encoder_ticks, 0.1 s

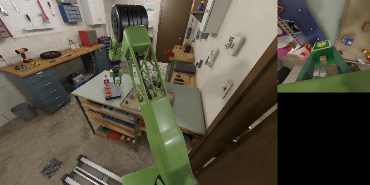R joints -12 37 93 0 50 23, 878 166 159, 0 0 -100, -20 -98 0, 45. Torso joints 637. Base. Head -14 38. Camera 24 173 691, 76 -20 -61, -25 -97 0
1917,2469,3105,2045,2619,2310,45,637,0,0,2048,1885,2479

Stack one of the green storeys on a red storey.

1882,2464,3077,2045,2652,2269,36,637,0,0,2048,1884,2478
